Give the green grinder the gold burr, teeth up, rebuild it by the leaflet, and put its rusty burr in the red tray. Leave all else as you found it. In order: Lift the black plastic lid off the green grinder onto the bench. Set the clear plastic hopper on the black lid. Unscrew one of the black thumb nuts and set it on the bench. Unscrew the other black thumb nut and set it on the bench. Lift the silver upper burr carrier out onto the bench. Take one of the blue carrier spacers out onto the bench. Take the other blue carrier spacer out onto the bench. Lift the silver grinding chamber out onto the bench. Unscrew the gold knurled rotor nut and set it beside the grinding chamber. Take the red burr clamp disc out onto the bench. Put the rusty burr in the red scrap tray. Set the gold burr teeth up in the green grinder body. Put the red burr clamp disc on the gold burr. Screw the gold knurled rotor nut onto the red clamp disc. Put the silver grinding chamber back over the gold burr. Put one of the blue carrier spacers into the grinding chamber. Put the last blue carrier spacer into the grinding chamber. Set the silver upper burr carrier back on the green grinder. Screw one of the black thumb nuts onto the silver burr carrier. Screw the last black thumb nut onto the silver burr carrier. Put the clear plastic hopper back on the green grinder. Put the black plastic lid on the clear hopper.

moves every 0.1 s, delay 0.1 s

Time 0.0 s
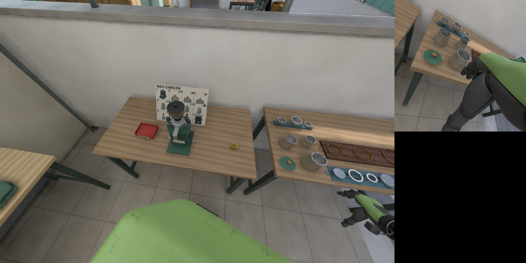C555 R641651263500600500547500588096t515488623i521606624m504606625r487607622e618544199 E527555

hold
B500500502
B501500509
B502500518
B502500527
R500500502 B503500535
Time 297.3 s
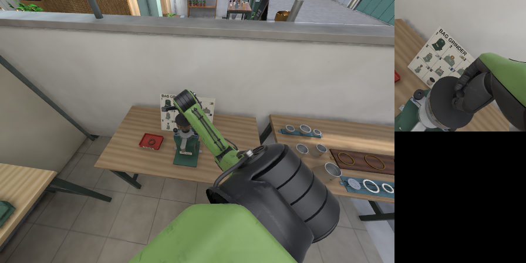C553 R479630374500600502491498600013t515533624i521560625m504561625r488555622e528624309 E460553

Rt500503499i500498499m500498499
Rt500499500i500501500m500501500r500501500
R500499500t500498500i500503500m500502500r500503500
R500498500t500497500i500503500m500504500r500504500
R500497500t500501500i499500500m500501500r500501500
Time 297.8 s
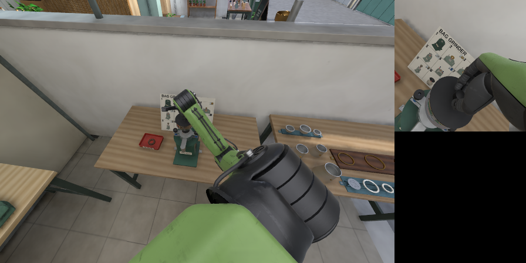C553 R479629374500600502491498600019t515529624i521563625m504563625r488558622e527624309 E460553

R500491500500501500500t500496500i500504500m500505500r500507500
R501485500500502500500t500488500i500513500m500513500r500517500
R505481500501503500500t500479500i500521500m500520500r500523500
R511480500502505500500t500479500i500521500m500520500r500524500
R521485500502509500500
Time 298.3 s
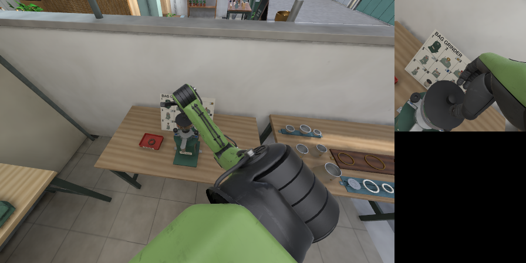C553 R482621374500600503496497600058t515511624i521583625m504583626r488582622e528621313 E460553

R531491500503513500500
R536497500503515500500
R537500501503515499500r500501500
R535503501503515499500
R532504501503514499500
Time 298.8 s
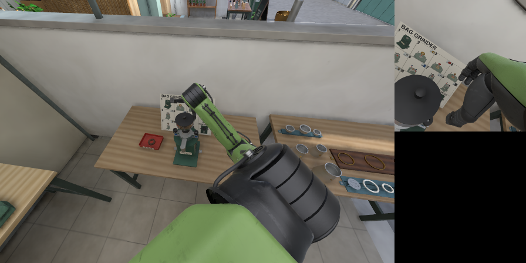C553 R499620374502600509523491597070t514504624i521589625m504589625r488590622e543618314 E460553

R525504501502511499500
R517502501501508499500
R509501500
R503500500
hold
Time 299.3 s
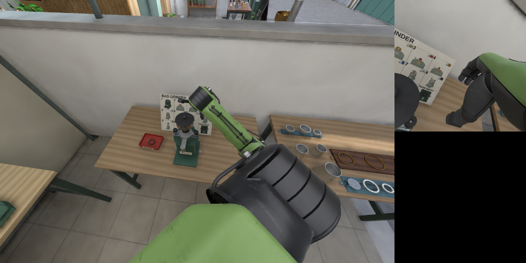C553 R507621374504599511534488593070t515504624i521589625m504589625r488590622e551616314 E460553

R500500500500500500500
hold
hold
hold
hold
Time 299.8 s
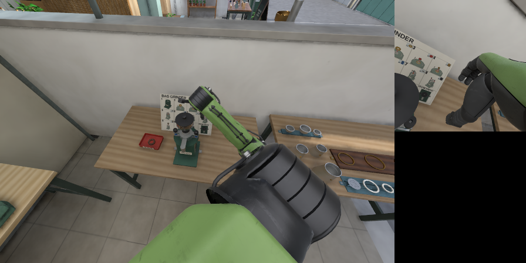C553 R508621375504599511534488593070t515504624i521589625m504589625r488590622e551616314 E460553

hold
hold
hold
hold
hold
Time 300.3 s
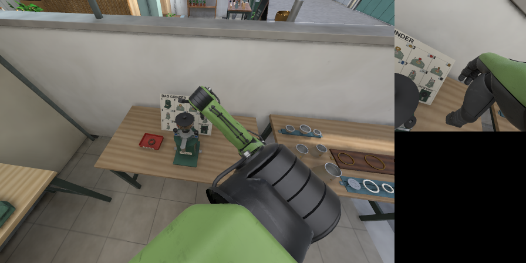C553 R508621375504599511534488593070t515504624i521589625m504589625r488590622e551616314 E460553

done
